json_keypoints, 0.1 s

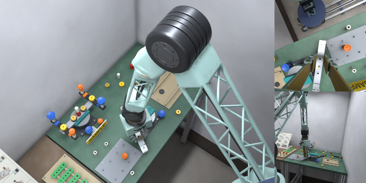R 592 -17 42, 1 -10 -100, 50 87 -8, 29. Base. Camera 240 432 1312, 34 -43 -84, -80 -60 -1
{"arm": {"points": [590.7, -5.6, 161.4, 580.2, -38.4, 43.8, 604.7, 4.3, 40.1]}, "base": [0.0, 0.0, 0.000]}

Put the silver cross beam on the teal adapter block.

{"arm": {"points": [590.8, -3.3, 173.0, 583.9, -30.2, 54.7, 602.7, 2.8, 52.2]}, "base": [0.1, 0.1, 0.000]}
